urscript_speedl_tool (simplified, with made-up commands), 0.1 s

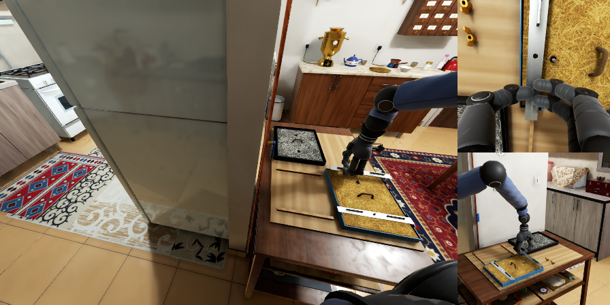R 559 581 562, -1 100 1, -21 1 -98, 0, tips 0 -12 157, 15 9 159, -15 9 159. Base. Camera 654, 0 64 77, 100 1 0

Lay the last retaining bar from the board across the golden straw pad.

speedl(in_tool([-0.019, 0.100, 0.016, 0.00, 0.00, 0.00]), a=5)
rq_move(255)
set_thumb([0.000, 0.000, 0.000])
set_index([0.000, 0.000, 0.000])
set_middle([0.000, 0.000, 0.000])
set_base([0.000, 0.000, 0.00])
